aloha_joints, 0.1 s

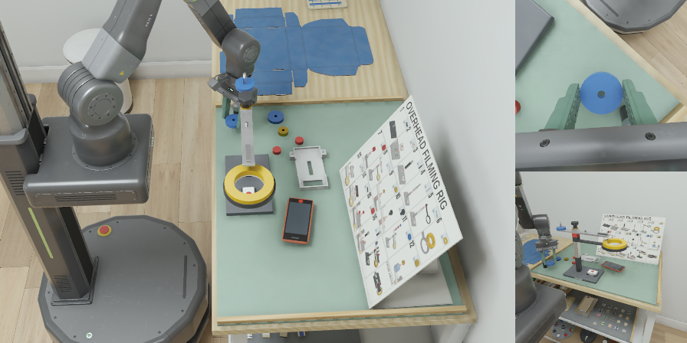R joints -35 47 107 -3 37 -8, 389 145 68, -14 -14 -98, -71 71 0, 47. Torso joints 483. Base. Camera 411 -1125 1285, 2 66 -75, 100 -4 -1
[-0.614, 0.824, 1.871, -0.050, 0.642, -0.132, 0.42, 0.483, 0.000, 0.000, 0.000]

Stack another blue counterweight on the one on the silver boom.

[-0.584, 0.761, 1.770, -0.051, 0.807, -0.165, 0.33, 0.483, 0.000, 0.000, 0.000]
